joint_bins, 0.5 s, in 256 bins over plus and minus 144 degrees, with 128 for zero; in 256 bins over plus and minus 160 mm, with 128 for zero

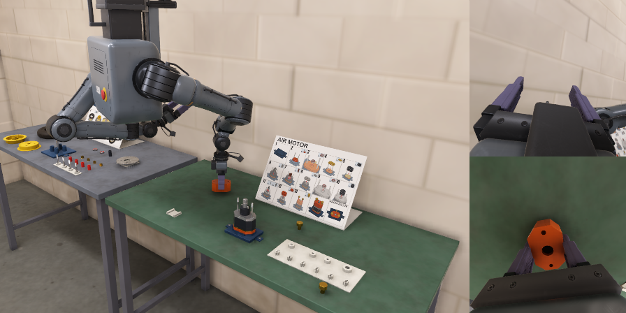R joints 68 -2 -110 68 -65 -13 9, 418 44 886, 0 0 -100, -47 -88 0, 55. L joints -52 -6 1 138 -7 35 -4, 328 233 1246, 86 0 51, 0 -100 0, 94. Torso joints 586. Base. Camera -401 -1396 1640, 49 80 -35, 85 -52 2

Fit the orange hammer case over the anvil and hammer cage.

136 141 131 151 122 128 144 122 128 128 128 128 128 128 128 255 129 128 128 128
